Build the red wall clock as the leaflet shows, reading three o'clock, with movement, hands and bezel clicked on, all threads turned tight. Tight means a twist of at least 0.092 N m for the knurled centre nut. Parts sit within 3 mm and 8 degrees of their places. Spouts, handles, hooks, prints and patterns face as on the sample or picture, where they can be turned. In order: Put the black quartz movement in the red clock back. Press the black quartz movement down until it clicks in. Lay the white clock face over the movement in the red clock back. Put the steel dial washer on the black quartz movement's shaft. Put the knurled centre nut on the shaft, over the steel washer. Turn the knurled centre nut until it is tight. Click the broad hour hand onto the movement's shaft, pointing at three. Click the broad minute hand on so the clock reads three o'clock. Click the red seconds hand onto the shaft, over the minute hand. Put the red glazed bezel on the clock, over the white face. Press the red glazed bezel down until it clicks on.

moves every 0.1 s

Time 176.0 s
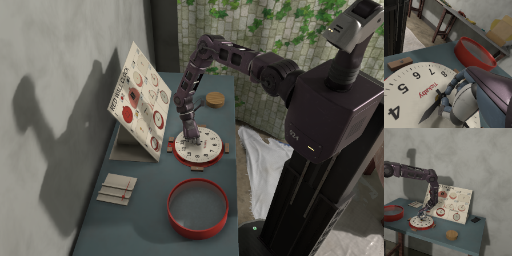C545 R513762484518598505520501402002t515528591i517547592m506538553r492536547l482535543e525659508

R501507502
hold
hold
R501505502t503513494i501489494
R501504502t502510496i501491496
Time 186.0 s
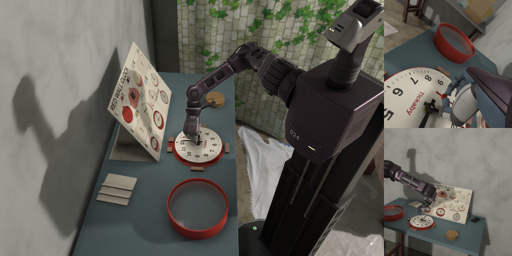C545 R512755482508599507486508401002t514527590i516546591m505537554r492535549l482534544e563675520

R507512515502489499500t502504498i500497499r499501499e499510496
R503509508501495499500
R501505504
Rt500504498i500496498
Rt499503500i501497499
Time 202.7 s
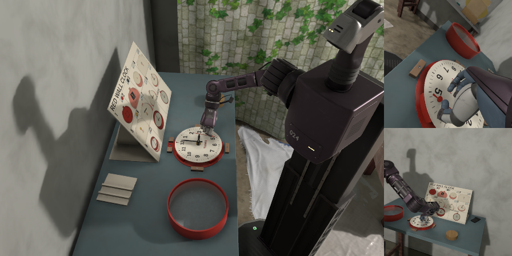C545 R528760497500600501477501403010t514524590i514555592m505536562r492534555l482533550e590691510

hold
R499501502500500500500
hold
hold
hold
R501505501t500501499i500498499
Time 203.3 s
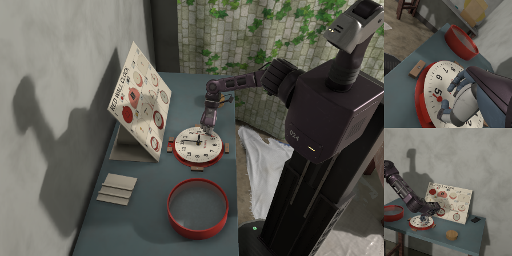C545 R528760497500600500477500403010t514524590i514555592m505536562r492534555l482533550e589691510

R501508500500501500500t500502499i500497499m500500498r500500498l501500498
R501511499t500501500i500499500m500501500r499500500l501500500
R501513500500501500500t500502500i500498500m500500499r500500499l501500499
R501511501t500500501i500501501m500500502r500500501l500500501
R500507501t500501499i500498499m499500500r500500499
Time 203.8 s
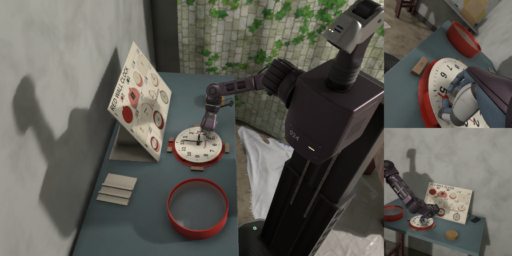C545 R528765497500600500475500403007t514526590i515553591m505536562r492534555l482533549e589693508

R500504501t500500501i500500501m500500501r500500501
hold
Rt500500501i500501501
Rt500504500i500495500
hold
Rt500504500i500494500
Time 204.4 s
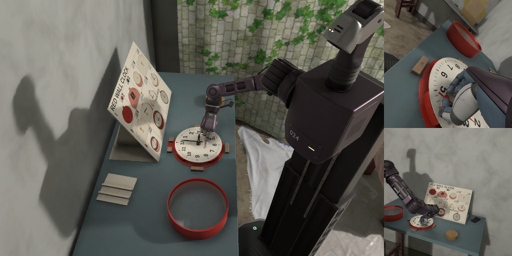C545 R528766497500600500476500403003t514528591i515550592m505536562r492534555l482533550e589694508

Rt500503500i501494500
Ri501494500
Rt501500498i501497498r500500499
Rm500500498r500500498l500500498
Rt501502498
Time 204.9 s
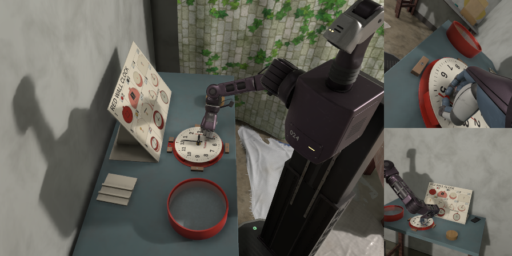C545 R528766497500600500476500403001t515528591i516547592m505536562r492534555l482533550e589694508

Rt500504498i500497498m500500497r500500497
Ri500497499l500501498
hold
R500501502t500504499m500500498r500501499
R500500502
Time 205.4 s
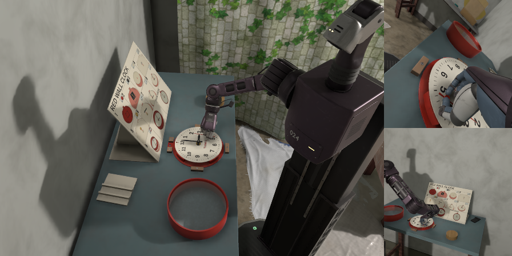C545 R528766497500600500476500403001t514528590i515547592m506536559r492534552l482534547e589694508

R500498502
R500498502
R500499502
hold
hold
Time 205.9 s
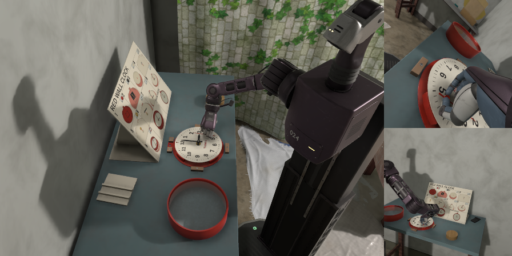C545 R528765497500600500476500403001t514528591i515547592m506536557r492535551l482534547e589693508

hold
R500502501
R500503501
R501504502t501503499
R501504502t500502499
Rt500501500i500499500
R500502501t500499500i500501500
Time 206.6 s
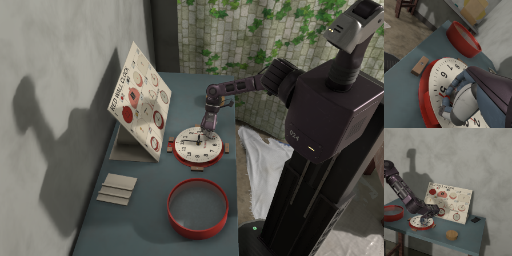C545 R528766497500600500476500403001t514528591i515547592m506536557r492535551l482534547e589694508

Rt500497500i500504500
Rt500496500
Rt500499500i499505500m500500502r500500501l500500501
Rm500500503r500500502
Rm500500504r500499503
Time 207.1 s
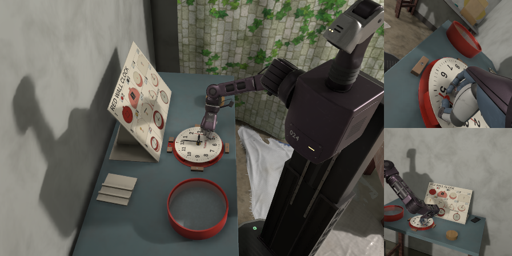C545 R528766497500600500476500403006t514526591i515552592m506536559r492535552l482534547e589694508

Ri500500499l500500501
Rr500499502l501499502
Rm500500501
R500502502
R499502502l500500501
hold
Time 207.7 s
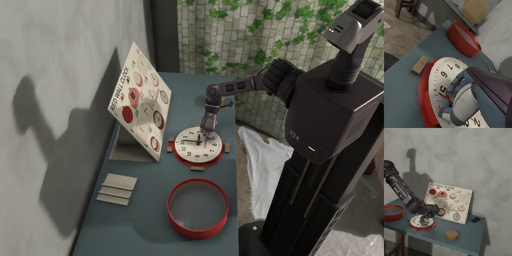C545 R528766497500600500476500403006t514526591i515552592m506536562r492533555l482533549e588694508

R499501502
hold
hold
Rt500505500i500495500
hold
hold
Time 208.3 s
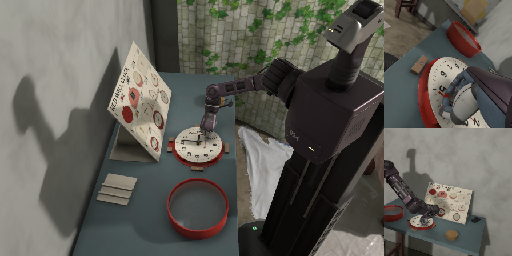C545 R528766497500600500476500403003t514528591i515550592m506536562r492533555l482533550e588694508

Rt500499500i500499500
Rt500500499i500498499m500501499r500501499l500500499
Rm500500498r500501498l500500498
Rt501502499i501497499
Rm500500498r500500498l500500498
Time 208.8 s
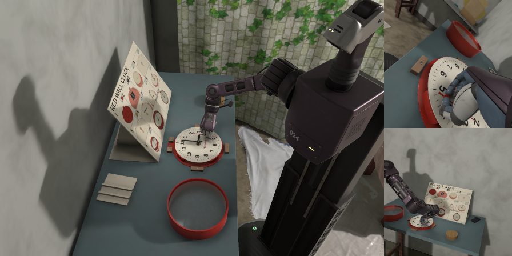C545 R528766497500600500476500403001t515529590i516548592m506536560r492534553l482533548e588694508

hold
Ri500498499
Rm500500499
R500501502
R500499502
R500496502
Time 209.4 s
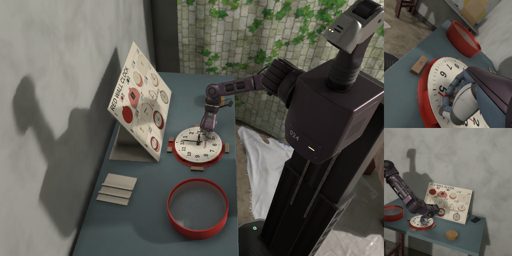C545 R528765497500600500476500403001t515529591i515548592m506537558r492534552l482533547e588694508

R498492500500499500500
R495488497500498500500
R489487493500496500500
R484488490500494500500
R480492487500493500500e479496507
